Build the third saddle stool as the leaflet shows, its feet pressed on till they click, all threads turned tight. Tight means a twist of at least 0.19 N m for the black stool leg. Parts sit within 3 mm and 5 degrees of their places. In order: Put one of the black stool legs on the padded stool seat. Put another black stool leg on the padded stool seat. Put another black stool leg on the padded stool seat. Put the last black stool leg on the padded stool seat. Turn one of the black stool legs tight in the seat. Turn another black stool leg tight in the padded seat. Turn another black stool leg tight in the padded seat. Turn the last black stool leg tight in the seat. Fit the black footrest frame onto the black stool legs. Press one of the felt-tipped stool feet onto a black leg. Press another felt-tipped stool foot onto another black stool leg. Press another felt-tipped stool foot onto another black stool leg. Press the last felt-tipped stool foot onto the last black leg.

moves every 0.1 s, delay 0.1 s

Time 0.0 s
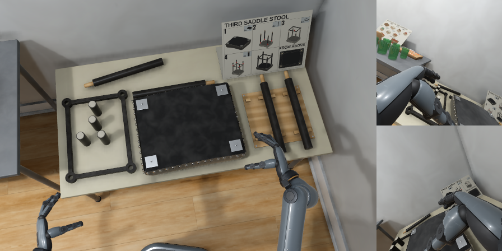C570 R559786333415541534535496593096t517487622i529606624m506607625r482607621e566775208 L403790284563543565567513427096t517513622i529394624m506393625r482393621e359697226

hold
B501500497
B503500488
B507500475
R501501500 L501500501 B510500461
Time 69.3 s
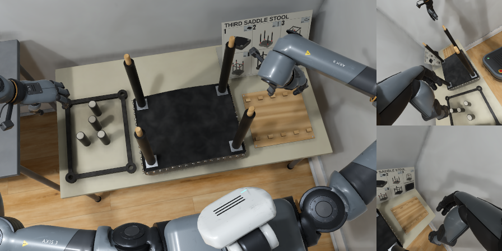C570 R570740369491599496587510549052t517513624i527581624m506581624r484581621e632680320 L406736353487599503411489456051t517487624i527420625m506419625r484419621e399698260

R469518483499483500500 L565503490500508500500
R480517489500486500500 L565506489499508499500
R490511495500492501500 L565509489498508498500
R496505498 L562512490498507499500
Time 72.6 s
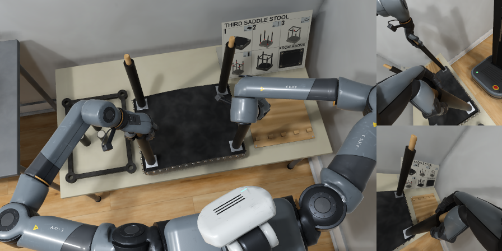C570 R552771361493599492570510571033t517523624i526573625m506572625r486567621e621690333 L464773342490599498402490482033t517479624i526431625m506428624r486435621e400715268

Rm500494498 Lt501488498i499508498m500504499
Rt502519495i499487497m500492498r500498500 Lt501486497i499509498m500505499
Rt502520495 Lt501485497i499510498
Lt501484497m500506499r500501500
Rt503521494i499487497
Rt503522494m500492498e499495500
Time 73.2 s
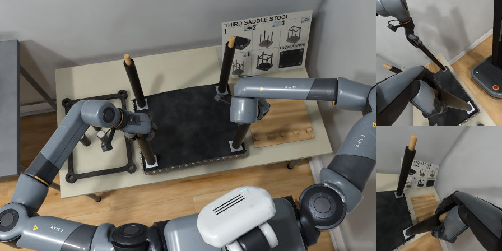C570 R552771361493599493570510571030t517524623i526571625m506571624r486565621e620690333 L464773342490600498402490482030t517477624i526431625m506429624r486436621e400715268

Re496487500
Ri499486497e491482501
Re491479500
Re490478500
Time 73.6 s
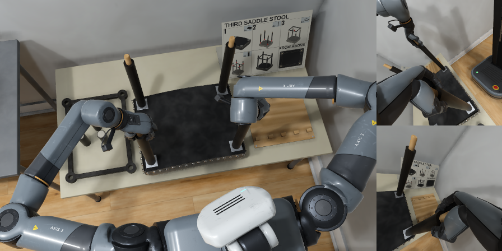C570 R552772361493599493570510571030t517525623i526571625m506571625r486565621e618686334 L464773342490600498402490482030t517477624i526431625m506429625r486436621e400715268

Re489478499
R500499500500504500500e488479500 L500500500500504500500t501484496
R501499501500521500500e483491506 L499500500500524500500
R501499501500540500500 L499500500500545501500
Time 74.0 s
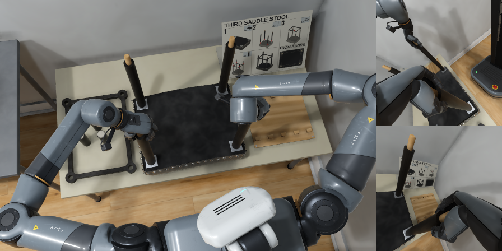C570 R552771361492599493574510567030t517524623i526571625m506571625r486565621e613677334 L464773342490600499401490488030t517477624i526431625m506428625r486436621e400715268

R501499501500549500500 L499500501500556501500
R502499501501550500500 L499500501500558501500t502482495i499512497m500507498
R502499500501550500500e490511508 L499500501500558501500t502480495i499513497m500508498
R502499500500550500500 L499500501500558501500t502478494i499514496
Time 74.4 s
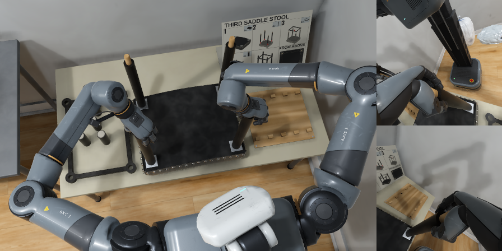C570 R553772361490599500599510502030t516524623i526571625m506571625r486565621e606680339 L463773342493600507424490564030t517476624i526431625m506429625r486436621e406721283

R501499500500550500500 L500500502500558501500e515482533
R502499499500550500500 L501500502500558501500e513461532
R502499499501550500500 L501499502501557501500m500508497e512455526
R502499499501550500500e506503498 L501499502501557501500e513457521
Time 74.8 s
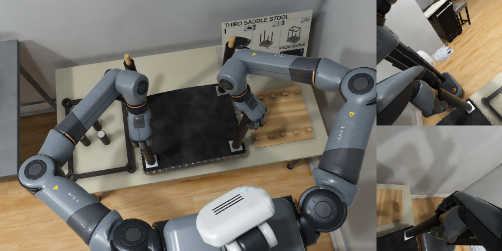C570 R553772361493599507574510433030t516524623i526571625m506571625r486565621e606685340 L463773343501600510500490600030t517476624i526431625m506429625r486436621e412713297

R501499499501550500500e517506493 L502500502501558501500e511465515
R501499498501550500500 L502499501501558500500
R502499498501550500500 L502499501501558500500
R501499498501550500500t504523493 L502499501501558500500
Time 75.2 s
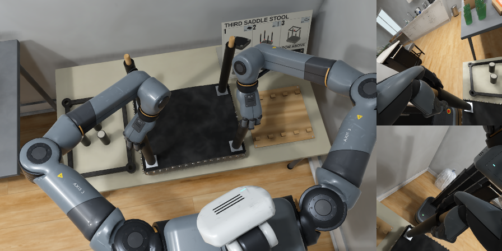C570 R553772361500599510508510401030t516524623i526571625m506571625r486565621e613688338 L463773344509599506575489565030t517476624i526431625m506428624r486436621e417699303

R501499498501550500500 L503499501501558500500
R500499497501550501500 L503499500502558500500e491483484
R500499497501550500500 L503499500502558500500
R500499497501551500500e525492474 L503499499501558500500
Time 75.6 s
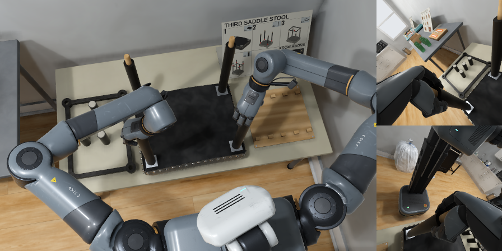C570 R553772361507599508438510422030t516524623i526571625m506571625r486565621e624689330 L464773344511599498598489485030t516476623i526431625m506428624r486436621e414693299

R500500497501551500500 L503499499501558500500
R500500498501550500500 L502499498501558500500
R500500498501550499500t505523493 L502499498500558500500
R499500498501549499500 L502499498500556500500
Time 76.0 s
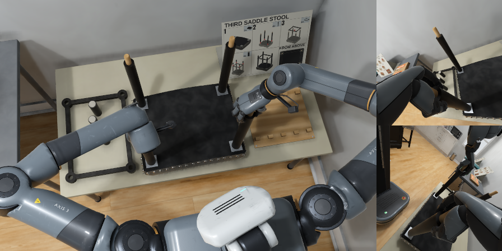C570 R553772361511599501401511487030t516524623i526571625m506571625r486565621e634686319 L464773343506599491552489415030t516476623i525431625m506428624r486436621e406688284

R499500498501544499500e505483485 L501499498500550500500
R499500498501538500500e498479492 L501499498501544500500
R499500498501531500500e493476497 L501499499501537500500
R500499498501518499500 L500498500500521499500
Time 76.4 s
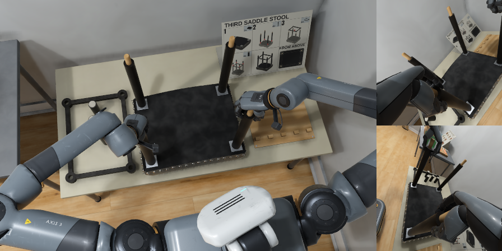C570 R553771360508600494415510552030t517524623i526571625m506571625r486565621e635677313 L464773343497599490477489403029t516476623i525431625m506428624r486436621e402686267

R500499498500506499500 L500498500500507499500
Lt502485496i499510497m500507498
Lt502484496
Rt503516496i499490497m500494498 Lt502488497i499508498m500505499
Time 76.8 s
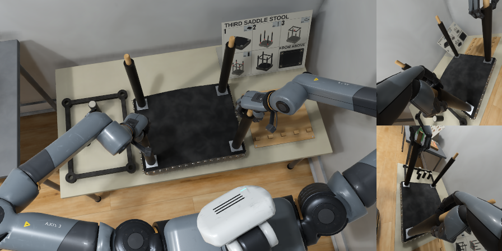C570 R553771360508599494418510557030t517524623i526571625m506571625r486565621e635675313 L464773343498599490471489405030t516477624i525432625m506429624r486436621e402686266

R499500498500496499500t501505499i500497499m500498499 L500499500500497500500t501496500i500502500m500501500
R499500498500490499500t500499500i500501500m500501500r500501500 L500499500500492500500t500499500i500499500m500499500r500499500
R500500497500478500500t500499500i500501500r500502500e507518500 L500499500500480500500t500501500i500498500m500498500r500498500
R500500498500468500500t500499500i500502500m500502500r500503500e509527502 L499499500500469500500t500501500i500498500m500498500r500497500
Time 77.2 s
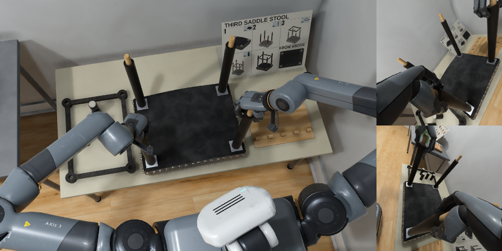C570 R553771360510599495410511543034t517522624i526572625m506573625r486566621e636679313 L464773343499599489486489402033t516478624i526430625m506427625r486435621e402686268

R501500500500463500500t500498500i500503500m500502500r500503500e504526507 L499499501500463500500t500502500i500498500m500498500r500497500
R501500501500455501500t500493500i501506500m500506500r499508500 L499500501499454500500t500506500i501493500m500494500r499492500
R501500500499446501500t500493500m500507500r499511500 L499501501499446500500i501493500m500495500r499489500
R500500501499442501500t500495500m500504500r499508500 L498501501500442500500t501504500m500498500
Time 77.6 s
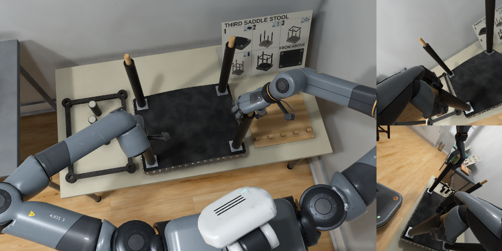C570 R553771360511599502403511478045t517517624i526577625m506579625r485574621e635688319 L464773343507599491550489414044t516483624i526423625m506421625r485427621e405688280

R500500501500441501500m500499500 L498501501500441500500i500499500
R501500500500441500500 L499500500499441500500
R501499500500441500500 L500500498498441500500
R501499501500441500500 L500501498498441500500
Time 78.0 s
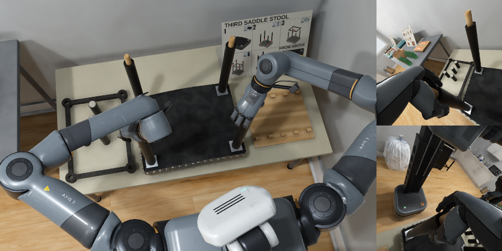C570 R553771360505600508446510417047t517515624i526578625m506578625r485578621e627691328 L464773344511599498596488473046t517484624i526422625m506422625r485422621e410692293

R501500501500441500500e468497522 L500501498499441500500e515510522
R500500501501441500500t500501500 L499501498499441500500e514499517
R501499501501441499500e473488513 L499500499499441500500
R502499501501441499500 L500500499500442499500
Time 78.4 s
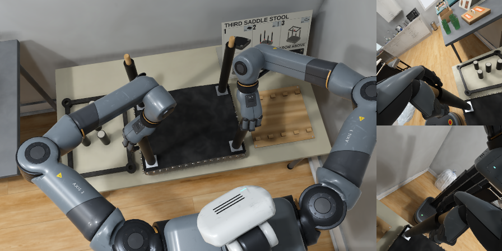C570 R553772360496599509530510405046t517515624i526578625m506578625r485578621e614692338 L464773344509599506581489557046t517484624i526422625m506422625r485422621e417696303

R501499502501441500500 L500500498500442499500
R500500502501442500500e488486502 L500500498500442499500
R500500501501442499500 L500500499499442500500
R500500501500441499500 L500500499500442500500
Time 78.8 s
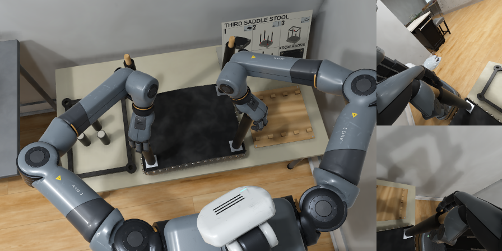C570 R553771361490599503596511473046t517516624i526578625m506578625r485578621e607685340 L464773343500599510497490599046t517484624i526422625m506422625r485422621e414702300

R501500501500441500500 L500500499500441499500
R501500500500442501500 L501500499500441499500
R500500500499442501500t500502500i500498500m500497500r500497500 L501499499500442499500t500497500i500503500m500502500r500503500
R499500500499442500500t500505500i500495500m500495500r500495500 L501499500501442500500t500494500i500505500m500505500r500505500
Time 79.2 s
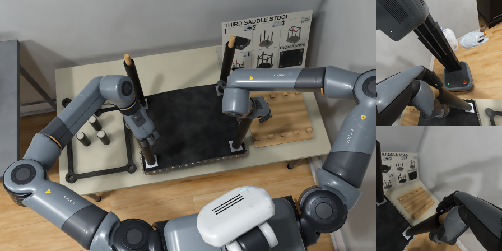C570 R553772361491599493582511557045t517516624i526578625m506577625r485577621e613680335 L464773343492600505422490561045t517484624i526423625m506422625r485423621e406703288

R499500500500442500500t500505500m500495500r500495500 L501500500501441500500i499505500m500505500r500506500
R500500499500442501500t500505500i500495500m500495500r500494500 L501500500501441499500t500495500i499506500m500505500r501506500
R500500498499442501500t500504500i500495500m500495500r501494500e536496466 L501500500501442499500t500495500i499506500m500505500r501506500
R500500498499447501500t500504500i500495500m500495500r501494500 L501499500501447499500t500495500i500501500m500505500r501506500
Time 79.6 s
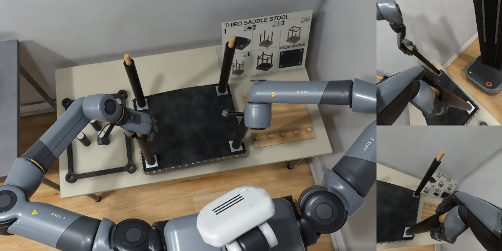C570 R553772361498599490519511598035t517521624i526573625m506572625r485571621e624678327 L464773343490599498401489489034t517479624i526428625m506428625r485430621e402700275

R500500499499452501500t500505500i500499500m500500499r501494500e523499473 L501499500501452499500t501496499i500503499m500501500
R499500499499468501500t500507499i500495499m500497499r500497500e512496483 L500500500501469499500t502487497i499507498m500502499
R499500500500504501500t501515496i499489497m500494498 L500500499500504500500t503478494i499512497m500505498
R500500500500534500500t502522493i499484496m500491497 L500500499500533500500t503478494
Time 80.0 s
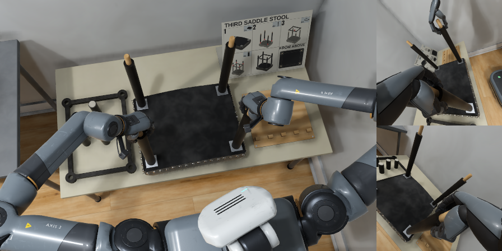C570 R553771360504599490465510593032t517524624i526573625m506572625r486565621e633677316 L464773343492599494421490439031t516477624i526430625m506429625r486434621e400693266

R500500501500549500500e474495527 L500500500500548500500t502484496i499509498m500504498
R501499501501555500500 L500500500500554500500t502482495i499511497m500505498
R501499501501556499500t504521494 L500500499500555501500t502480495i499512497
R501499501501556499500e464503529 L500499499500555501500t502478494i499514497m500506499
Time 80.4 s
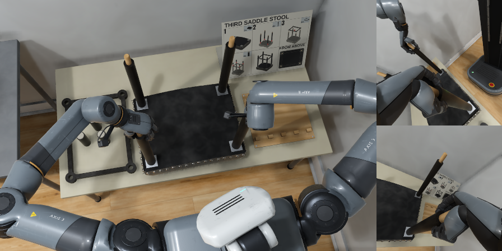C570 R553772360496599490534511593030t516525623i526571625m506571624r486565621e624676326 L463773343490600501401490505030t517476623i526430624m506429624r486435621e401699274

R501498500501556499500 L500499500500556501500m500506498
R501498500501556499500 L500499500500556501500t503478494
R502498500500556499500 L500500500500555501500
R502498500500556499500e483512512 L500500500500555502500
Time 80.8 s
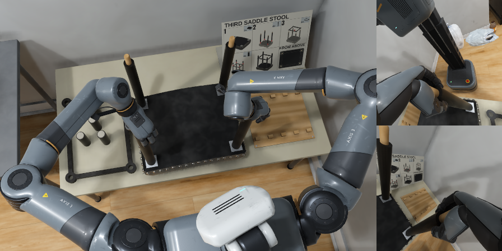C570 R553772361490599497595511529030t516524623i526571625m506571624r486565621e609680338 L463773343496600509444491582030t517476623i526430625m506429624r486435621e409705292

R501498500501556499500 L500499500501556502500
R501498499501556499500 L500499501501556501500e515493522
R502498499501556500500 L500499501500556501500
R502498499501556500500 L501499501501555502500
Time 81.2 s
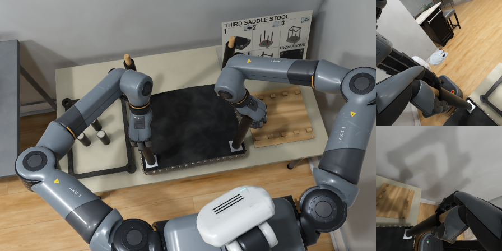C570 R553772361491599505590510458030t516524623i526571625m506571624r486565621e606685340 L463773343503599510513490599030t517476623i526430625m506429624r486435621e414704299

R501498499500556499500e511509497 L501499500502555501500e508482508
R501498498500556499500 L500499500501556501500
R501498498500556500500t505522494m500492498 L501499501501556501500
R501498498500556500500 L501499501501555501500
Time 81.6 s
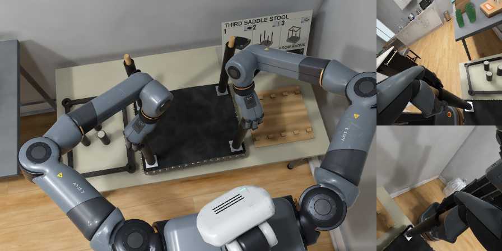C570 R553772361498599511521511403030t516524623i526571625m506570624r486565621e613690338 L464773343510599504587489548030t517476623i526430625m506429624r486435621e417697303

R501498498500556500500 L501499501501555500500
R500498498500556500500 L501499500501555500500
R500498498500556500500 L501499500501555500500e487483476
R500499498500556500500 L502499500501555500500
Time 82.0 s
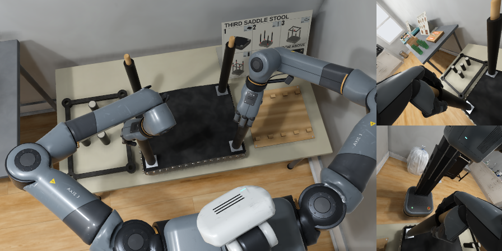C570 R553772361506599510451511414030t516524623i526571625m506570625r486565621e622691332 L464773343510599497597489479030t516476623i526430625m506429624r486435621e414692298

R500499498500556500500 L501499500501555500500
R500499498500556500500 L501499500500555500500
R500499498500555500500 L502499500500554500500
R500499498500553500500 L502499499500552500500
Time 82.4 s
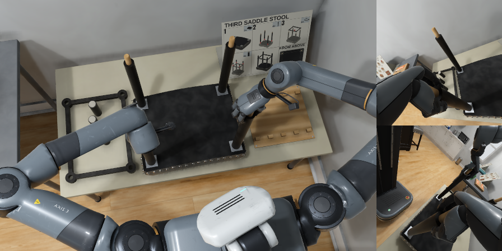C570 R553772361511599502401511487030t516524623i526571625m506570625r486565621e636688318 L464773343504599490542489410030t516476623i526430625m506429624r486435621e405686278

R499499498500542500500e507484484 L501498500501542499500
R499499498500530500500t506522494 L501498500501529499500
R499499499500523500500e499485495 L501499500500522500500
R500499499500521500500 L501499500500520500500
